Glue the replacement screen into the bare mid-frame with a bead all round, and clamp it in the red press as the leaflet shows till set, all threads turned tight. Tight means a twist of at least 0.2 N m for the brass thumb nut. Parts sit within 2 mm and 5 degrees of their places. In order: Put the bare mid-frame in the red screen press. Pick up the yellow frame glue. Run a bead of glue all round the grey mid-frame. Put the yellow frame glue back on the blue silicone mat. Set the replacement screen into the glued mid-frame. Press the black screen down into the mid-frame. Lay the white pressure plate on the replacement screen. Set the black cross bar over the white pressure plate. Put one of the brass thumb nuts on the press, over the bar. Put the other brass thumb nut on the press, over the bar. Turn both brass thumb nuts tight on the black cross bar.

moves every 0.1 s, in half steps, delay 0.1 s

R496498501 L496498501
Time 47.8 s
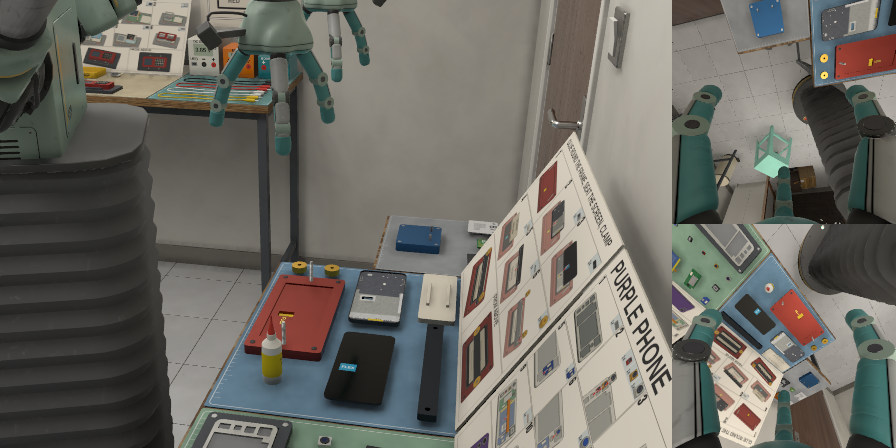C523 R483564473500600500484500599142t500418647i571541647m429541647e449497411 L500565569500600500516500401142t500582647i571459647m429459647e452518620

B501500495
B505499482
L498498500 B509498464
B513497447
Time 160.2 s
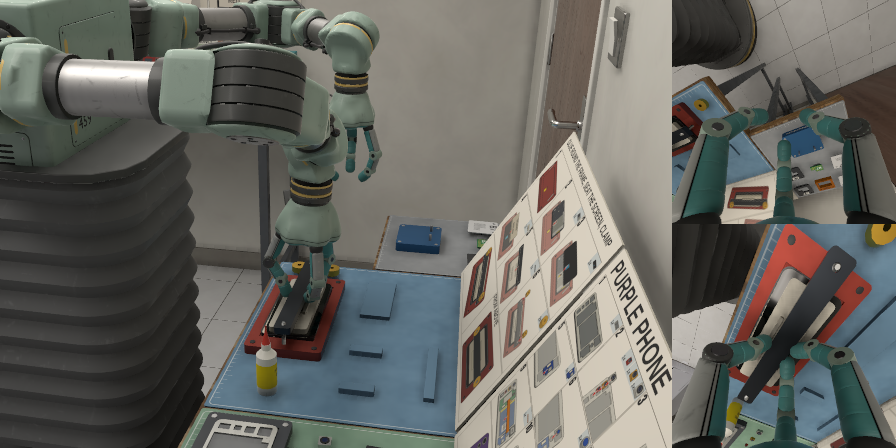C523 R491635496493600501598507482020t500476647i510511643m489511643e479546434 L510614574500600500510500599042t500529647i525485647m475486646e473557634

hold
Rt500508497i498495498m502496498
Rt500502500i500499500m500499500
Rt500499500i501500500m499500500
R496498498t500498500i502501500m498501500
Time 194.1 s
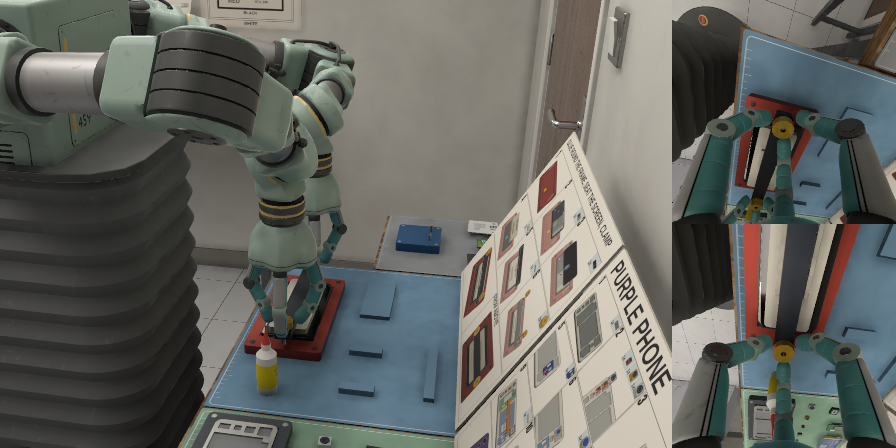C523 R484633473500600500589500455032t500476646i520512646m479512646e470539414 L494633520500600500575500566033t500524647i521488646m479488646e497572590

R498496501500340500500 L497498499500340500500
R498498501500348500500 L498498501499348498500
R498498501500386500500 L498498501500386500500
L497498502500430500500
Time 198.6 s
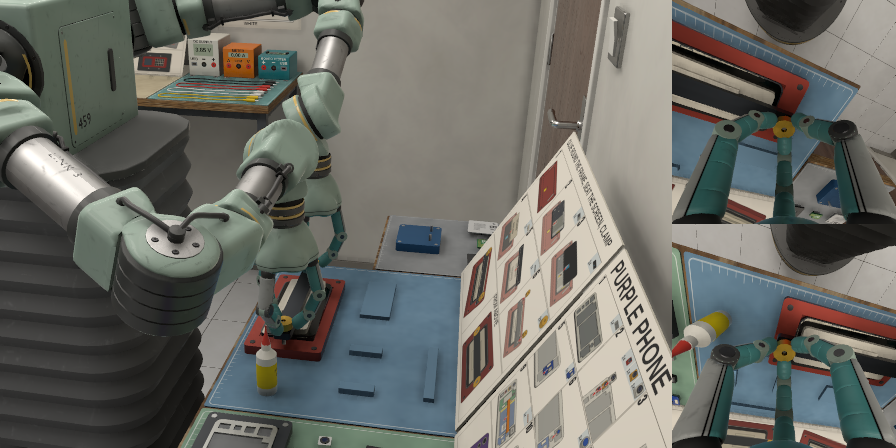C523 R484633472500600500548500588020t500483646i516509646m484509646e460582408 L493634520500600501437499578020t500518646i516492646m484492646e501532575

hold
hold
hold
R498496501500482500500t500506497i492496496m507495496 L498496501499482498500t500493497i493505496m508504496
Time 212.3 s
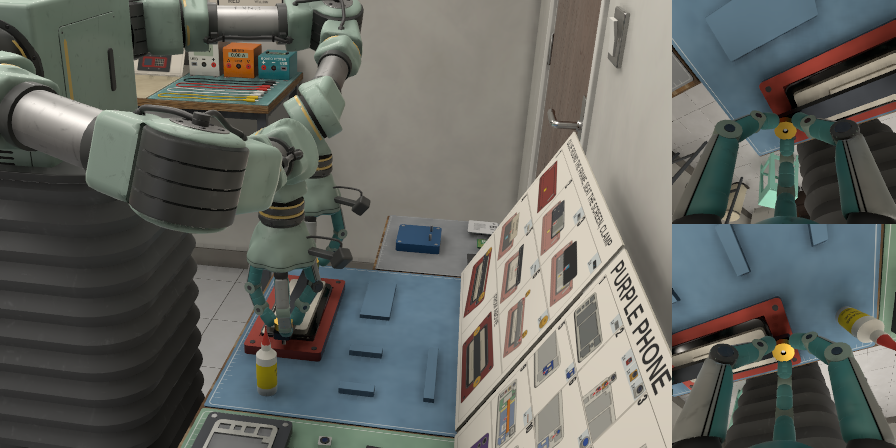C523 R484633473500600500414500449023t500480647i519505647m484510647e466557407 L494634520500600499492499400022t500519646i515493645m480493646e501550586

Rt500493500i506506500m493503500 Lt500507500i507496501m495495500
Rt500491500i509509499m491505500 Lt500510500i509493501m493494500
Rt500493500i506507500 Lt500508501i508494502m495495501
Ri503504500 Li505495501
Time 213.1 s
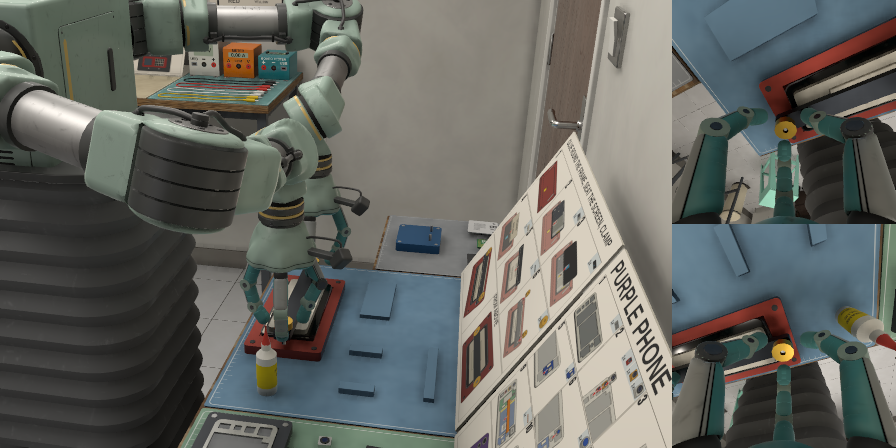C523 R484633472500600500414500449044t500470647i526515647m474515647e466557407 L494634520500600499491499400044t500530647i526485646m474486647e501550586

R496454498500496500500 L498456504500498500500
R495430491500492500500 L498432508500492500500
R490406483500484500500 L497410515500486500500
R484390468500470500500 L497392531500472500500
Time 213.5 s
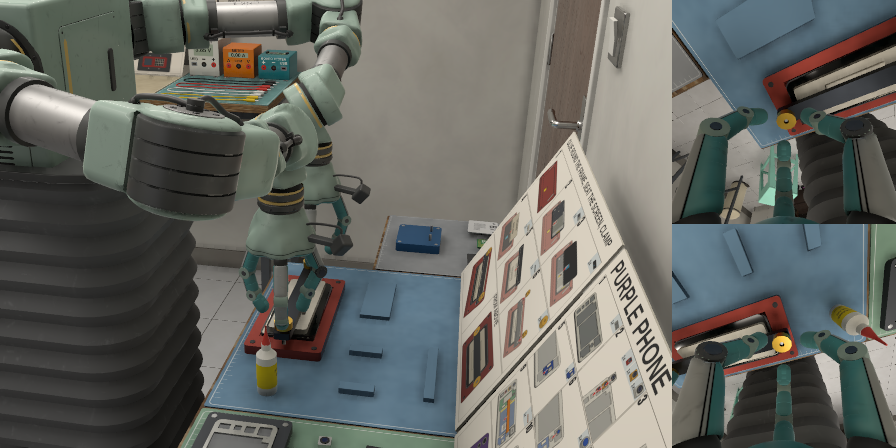C523 R484627472500600500415500447044t500470647i526515647m473515647e466554406 L494628520500600499493499400044t500530647i526485646m474485647e501547586

R474384446500450500500 L494384554500454500500
R466386423500430500500 L492386580500434500500
R458394405500412500500 L490392604501414502500
R457408403500410500500 L491406611501410502500
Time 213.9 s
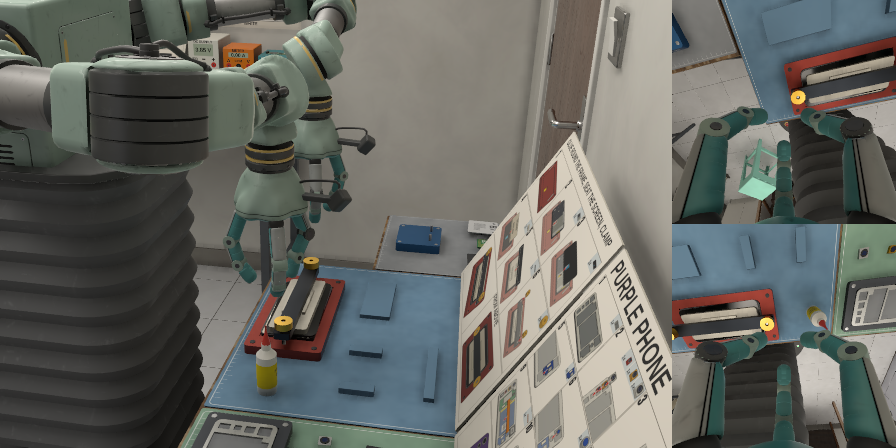C523 R481611464500600500430500428044t500470647i526515647m473515647e460541400 L494611528500600499516499401044t500530647i526485646m474485647e497537595

R462430416500422500500 L492426599501420502500
R471452441501444502500 L493448573503440501500
L497470543503464501500
hold
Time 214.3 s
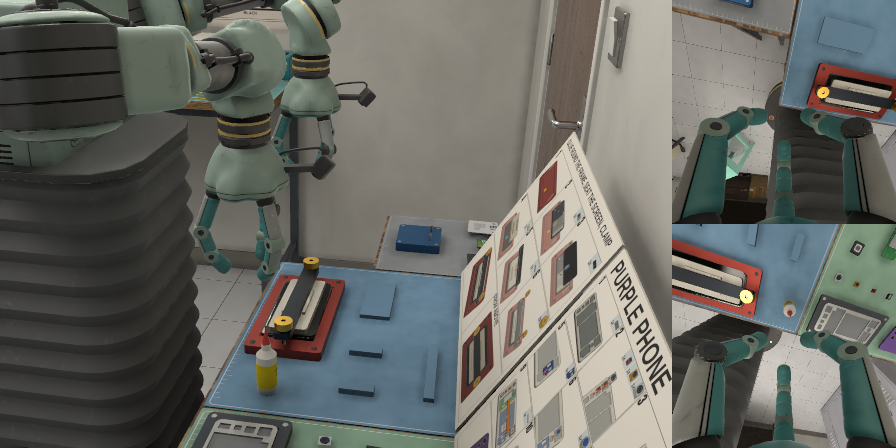C523 R475600452501600500463501407044t500470647i526515647m473515647e447531389 L493600542500600499553499415044t500530647i526485646m474485647e489532611

R497494495498494501500 L499494507
L499496503500498500500
hold
hold
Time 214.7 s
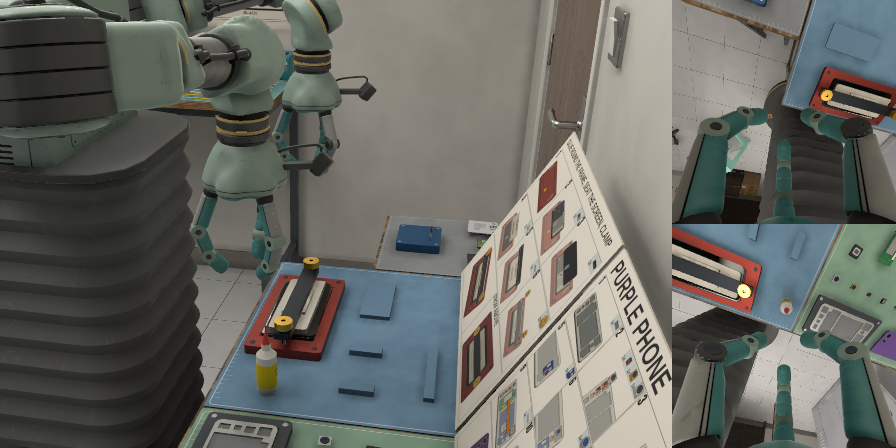C523 R475599450500600500467500406044t500470647i526515647m473515647e445530388 L493599544500600500557500418044t500530647i526485646m474485647e488532613

L496498500
hold
R497500499
hold
hold
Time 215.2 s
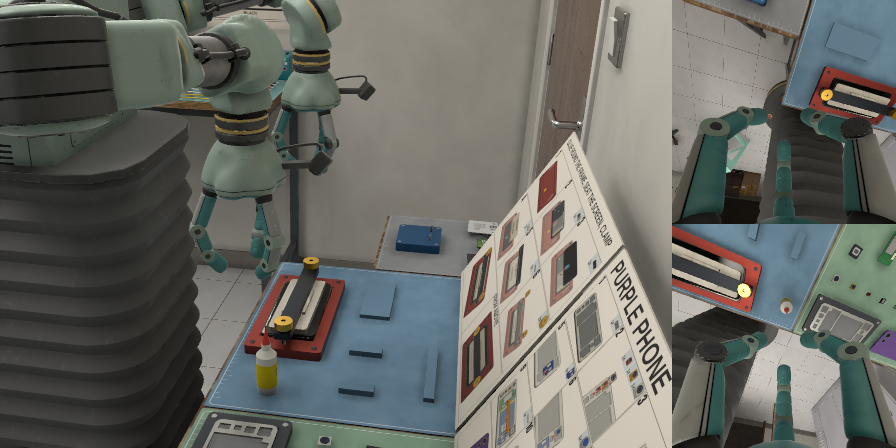C523 R475599451500600500467500406044t500470647i526515647m473515647e445530388 L493599544500600500557500418044t500530647i526485646m474485647e488532614

hold
hold
R498498501
hold
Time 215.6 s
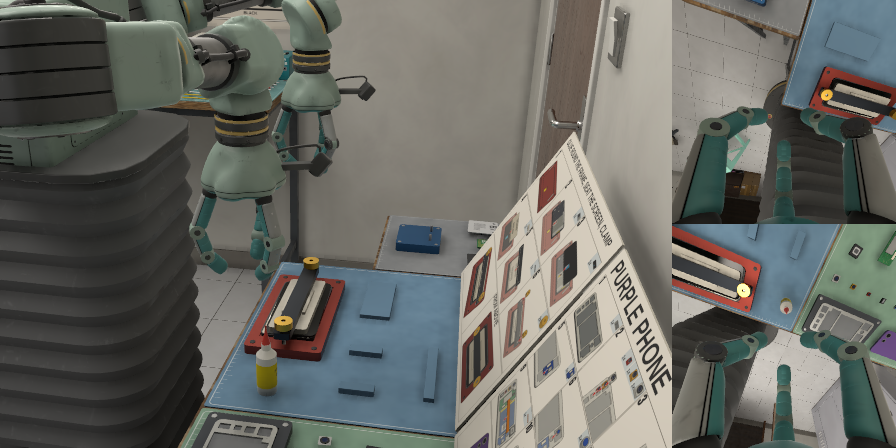C523 R475600450500600500467500406044t500470647i526515647m473515647e445530388 L493599544500600500557500418044t500530647i526485646m474485647e488532614

hold
hold
hold
hold
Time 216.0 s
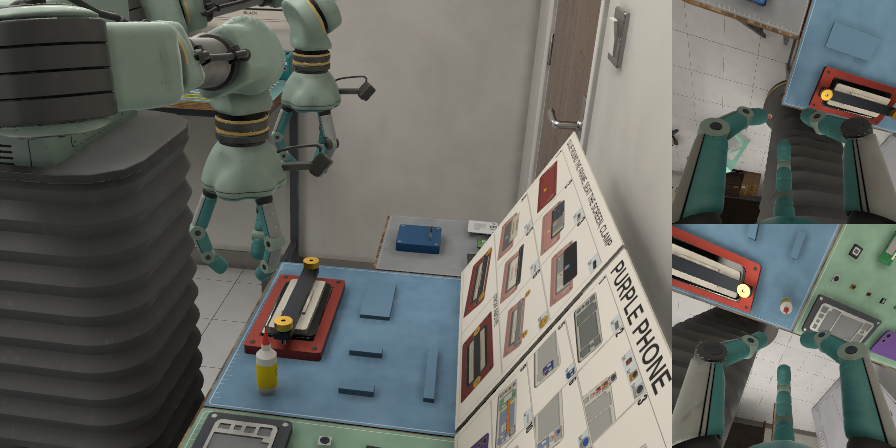C523 R475600450500600500467500406044t500470647i526515647m473515647e445530388 L493599544500600500557500418044t500530647i526485646m474485647e488532614

hold
hold
hold
hold
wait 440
done
